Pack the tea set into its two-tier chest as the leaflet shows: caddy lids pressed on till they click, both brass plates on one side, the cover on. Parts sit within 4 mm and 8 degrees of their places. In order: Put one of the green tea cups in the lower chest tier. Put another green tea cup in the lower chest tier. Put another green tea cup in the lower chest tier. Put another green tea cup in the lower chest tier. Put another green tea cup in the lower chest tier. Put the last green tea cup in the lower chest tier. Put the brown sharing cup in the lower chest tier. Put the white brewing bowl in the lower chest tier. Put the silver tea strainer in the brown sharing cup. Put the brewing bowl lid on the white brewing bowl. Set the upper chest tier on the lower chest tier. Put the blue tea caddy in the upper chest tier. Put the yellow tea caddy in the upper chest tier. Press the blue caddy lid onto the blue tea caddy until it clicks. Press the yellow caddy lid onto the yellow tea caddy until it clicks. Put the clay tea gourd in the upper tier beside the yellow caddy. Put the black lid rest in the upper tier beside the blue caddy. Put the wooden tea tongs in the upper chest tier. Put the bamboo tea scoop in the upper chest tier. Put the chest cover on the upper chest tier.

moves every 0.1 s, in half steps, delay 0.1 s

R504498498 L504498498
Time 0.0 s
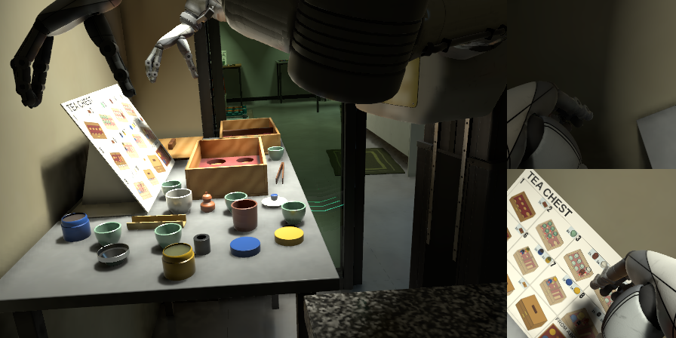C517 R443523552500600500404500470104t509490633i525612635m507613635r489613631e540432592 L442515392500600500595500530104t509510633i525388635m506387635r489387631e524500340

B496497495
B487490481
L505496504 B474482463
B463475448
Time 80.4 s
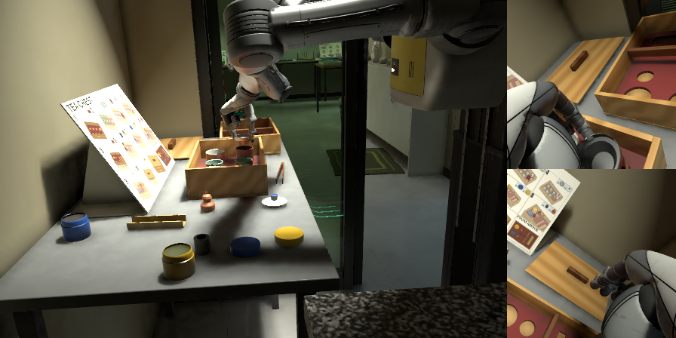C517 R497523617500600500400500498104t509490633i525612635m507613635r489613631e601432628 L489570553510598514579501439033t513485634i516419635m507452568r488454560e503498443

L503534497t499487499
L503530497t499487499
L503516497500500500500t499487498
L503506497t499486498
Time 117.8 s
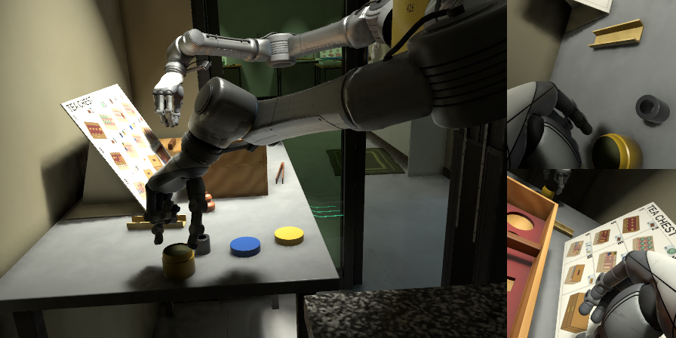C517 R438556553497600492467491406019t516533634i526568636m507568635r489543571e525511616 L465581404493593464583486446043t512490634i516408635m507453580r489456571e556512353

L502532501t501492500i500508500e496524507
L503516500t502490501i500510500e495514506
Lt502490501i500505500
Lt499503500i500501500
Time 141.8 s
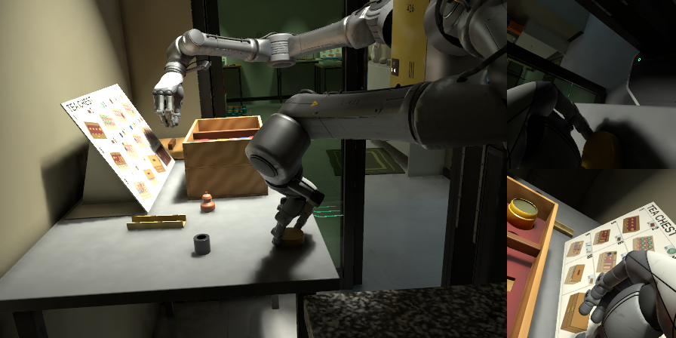C517 R438556553497600492467491406019t516533634i526568636m507568635r489543571e525511616 L514590429473594521439500421032t513484634i516418635m507453576r490457568e574517347

L502482501t502472494m500500497r500500497
L500462503t502472494m500500497r500499497
L493436515500490500500t502472494m500500497r500499497
L485420532500480500500t502472494m500500497r500499497
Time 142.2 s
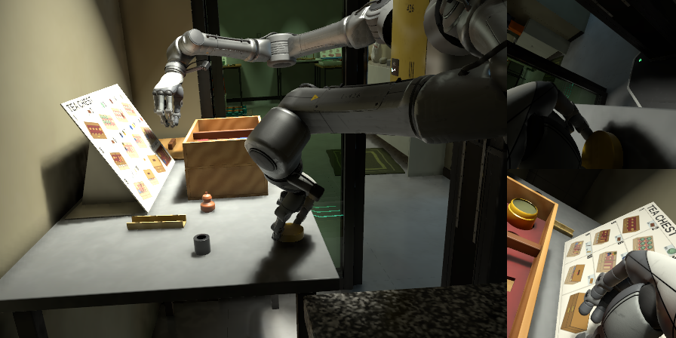C517 R438556553497600492467491406019t516533634i526568636m507568635r489543571e525511616 L514585429473594521439500420032t513484634i516418635m507453572r490456563e574513346

L476424546500472500500t502472494m500499497
L470438556500466500500t502472494r499499498
L466454560500462500500t502472494r499498499
L465462562502460501500t502472494m500499499
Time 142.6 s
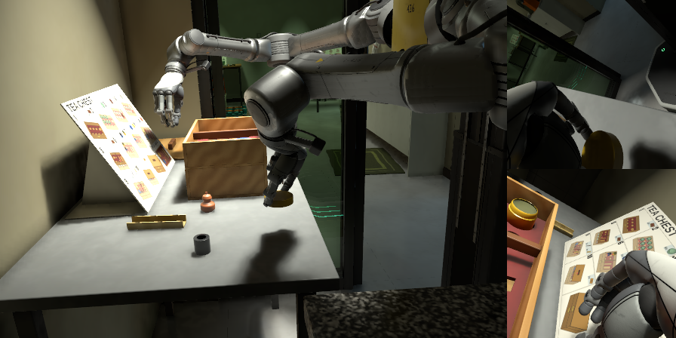C517 R438556553497600492467491406019t516533634i526568636m507568635r489543571e525511616 L509571437470594515455499411032t513484634i516418635m507452568r489455561e570511347

L466466563502460501500t501472494
L467468562502460501500t501472494
L467470562502460501500t501472494
L466470563500462503500t501472494
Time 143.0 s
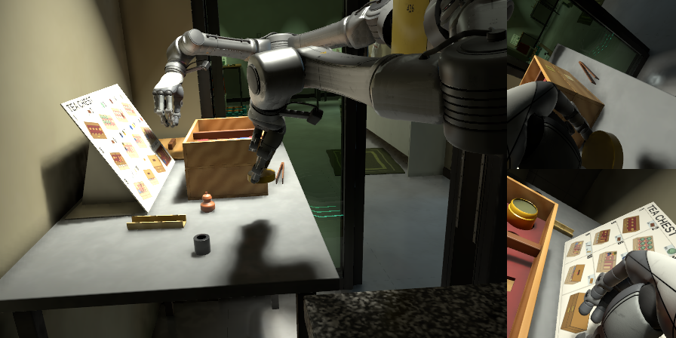C517 R438556553497600492467491406019t516533634i526568636m507568635r489543571e525511616 L500563451467594504486499401033t513484634i516418635m507451568r489453560e558520354

L465470562500462503500t501472494
L465472562500460503500t501472494
L465470562500460503500t501472494
L465470562500460503500t501472494
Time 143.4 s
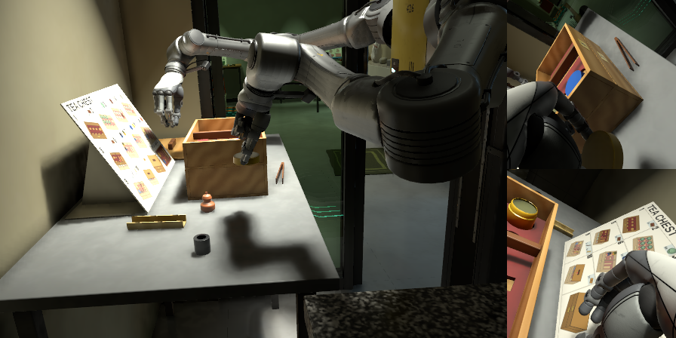C517 R438556553497600492467491406019t516533634i526568636m507568635r489543571e525511616 L493558462467594496511499401033t513484634i516418635m507451568r489453560e548527363

L466472560499460502500t501472494
L465472562499460502500t501472494
L465470562499462502500t501472494
L465470562500462503500t501472494
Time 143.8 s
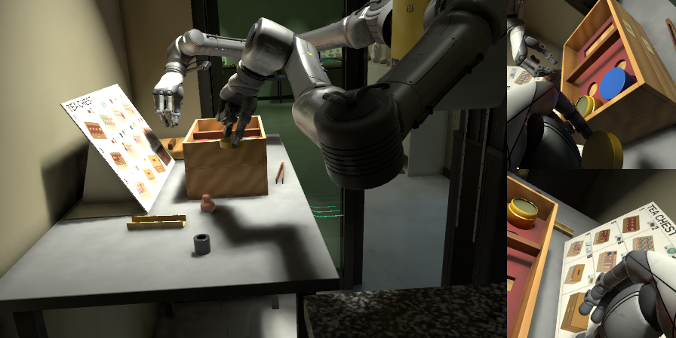C517 R438556553497600492467491406019t516533634i526568636m507568635r489543571e525511616 L485551477470594485543499410033t513484634i516418635m507451568r489453560e530533384

L466472560500460503500t501472494
L466476560499460502500t501472494
L464482559499460502500t500472494
L464490559499462502500t500472494
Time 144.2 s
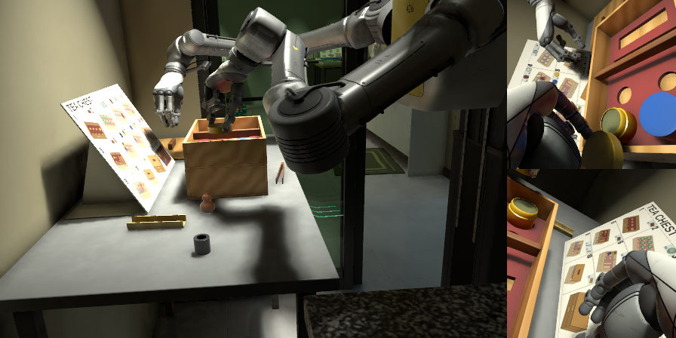C517 R438556553497600492467491406019t516533634i526568636m507568635r489543571e525511616 L478546488474594479564500423033t513484634i516418635m507451568r489453560e520533399

L467506553499466502500t500472494
L473524543499470502500t500472494
L484540528499480502500t500472494
L494546513499490502500t500472494
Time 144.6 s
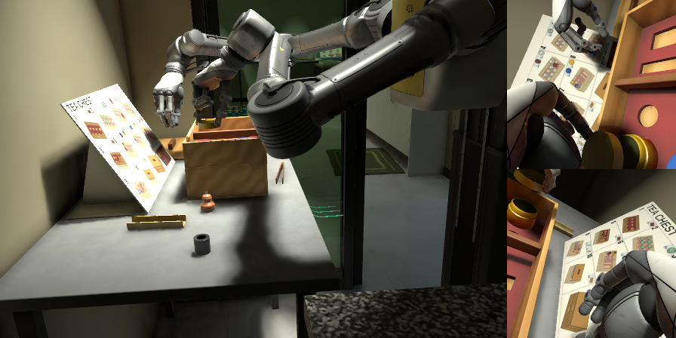C517 R438556553497600491467491406019t516533634i526568636m507568635r489543571e525511616 L470548500481594472583500444033t513484634i516418635m507451568r489453560e514534419

L500532503t500472494
Lt500472494
Lt500472494
Lt500472494
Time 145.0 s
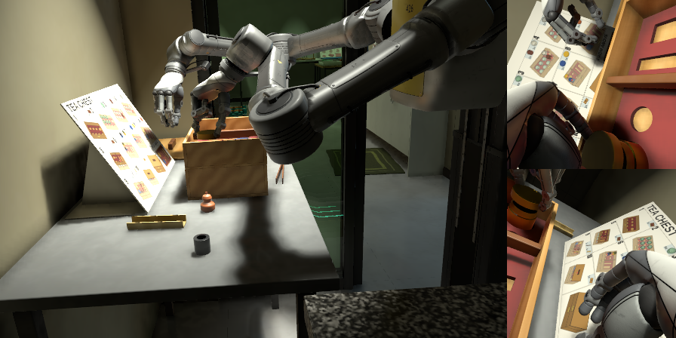C517 R438556553497600492467491406019t516533634i526568636m507568635r489543571e525511616 L470554501482594471584500446033t513484634i516418635m507451568r489453560e515536420

Lt500472494
Lt500472494
L501498496t500472494
L502498494t500472494
Lt499472494
Lt499472494
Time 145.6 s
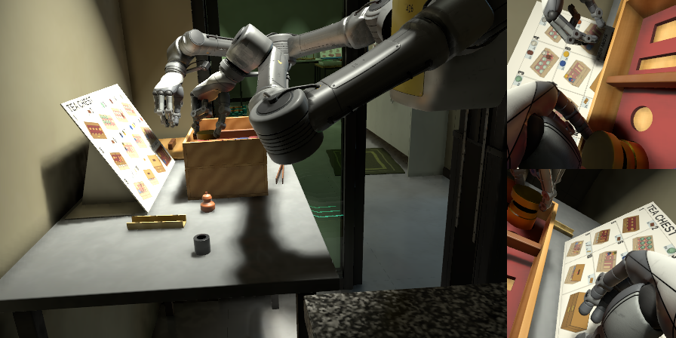C517 R438556553497600491467491406019t516533634i526568636m507568635r489543571e525511616 L470554501482594471584500446033t513484634i516418635m507451568r489453560e515536420

Lt499472494
Lt499472494
L501504498t499472494
L501512496t499472494
L501518496t499472494
L501518496t499472494
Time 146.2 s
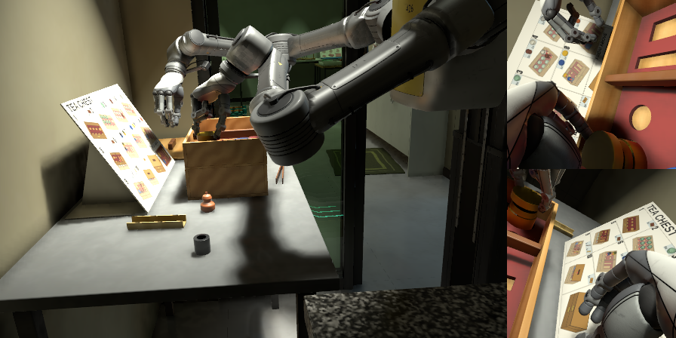C517 R438556553497600491467491406019t516533634i526568636m507568635r489543571e525511616 L470556500482594471584500446033t513484634i516418635m507451568r489453560e516537419

L503516497t499472494
L503516497t499472494
L503514500t499472494
L501510498t499472494
